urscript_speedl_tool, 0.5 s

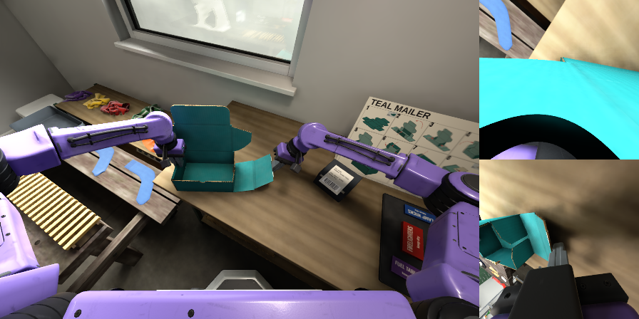R 130 569 399, -46 89 1, 89 46 -2, 0. L -244 559 419, 0 100 8, 100 0 -2, 9. Base. Head 0 52. Camera 636, 0 79 62, 100 0 0

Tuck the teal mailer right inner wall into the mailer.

speedl(in_tool([0.000, -0.135, -0.041, -0.12, 0.00, 0.01]), a=5) # right
rq_move(217) # right
speedl(in_tool([0.000, 0.000, 0.000, 0.00, 0.00, 0.00]), a=5) # left
rq_move(233) # left
set_base([0.000, 0.000, 0.000])
set_head([0.00, 0.00])
